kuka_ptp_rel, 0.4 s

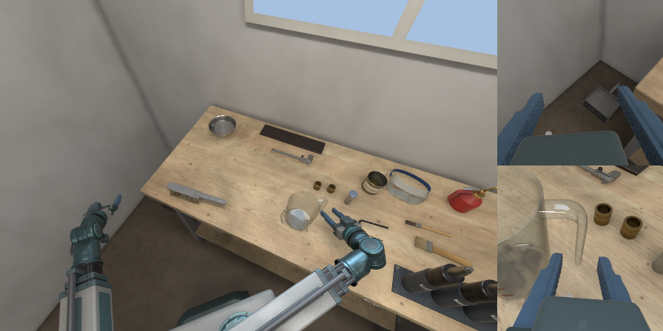R joints 80 14 14 53 -79 -79, 315 -609 93, 80 -6 -59, -11 -99 -4, 38. L joints 3 4 17 0 -35 -1, 665 200 97, 82 4 -58, 4 -100 0, 80. Torso joints 645. Camera 82 -222 921, 54 -17 -82, -34 -94 -3

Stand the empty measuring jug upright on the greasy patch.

R: PTP_REL {A1 9.84, A2 -5.5, A3 -5.5, A4 0.79, A5 -7.85, A6 -5.88}
R: GRIP(77.6)
